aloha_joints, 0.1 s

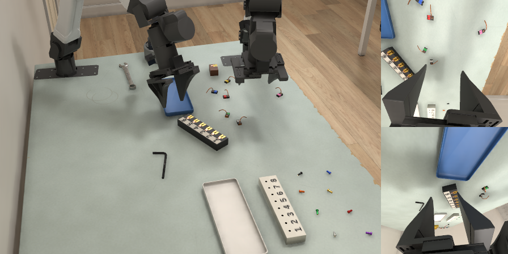R joints 47 24 91 39 98 15, 371 16 60, 39 23 -89, -50 87 0, 53. L joints 11 28 73 84 90 8, 386 230 113, -7 1 -100, 5 100 0, 75. Camera 1439 -38 731, -81 8 -58, 11 99 -2
[0.190, 0.484, 1.269, 1.460, 1.564, 0.135, 1.00, 0.818, 0.415, 1.588, 0.684, 1.703, 0.263, 0.71]

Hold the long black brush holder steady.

[0.190, 0.484, 1.269, 1.460, 1.564, 0.135, 1.00, 0.829, 0.424, 1.639, 0.555, 1.705, 0.200, 0.71]
